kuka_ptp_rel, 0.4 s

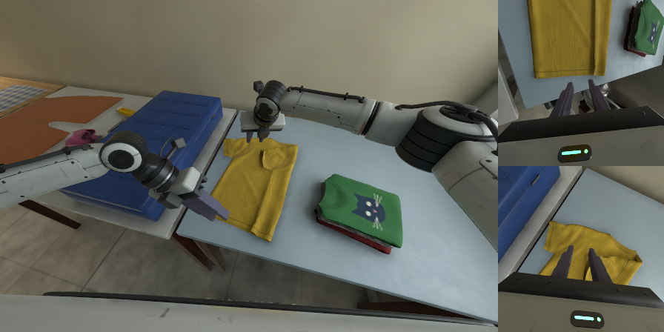R joints 85 11 -93 70 66 -64 55, 643 8 889, 46 15 -88, 19 -98 -7, 38. L joints 59 59 -70 128 91 -66 55, 331 99 883, -6 -53 -85, -11 -84 53, 38. Torso joints 349. Base. Head 3 50. Camera 147 4 1313, 64 3 -76, 5 -100 0

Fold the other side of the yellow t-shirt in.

R: PTP_REL {A1 0.87, A2 6.52, A3 -1.14, A4 5.91, A5 -0.50, A6 -0.38, A7 3.84}
L: PTP_REL {A1 0.12, A2 0.06, A3 0.09, A4 0.19, A5 -0.03, A6 -0.02, A7 0.45}
SET_torso({t1 -1.2})
SET_base({forward 0.0, left 0.0, turn_left 3.98})
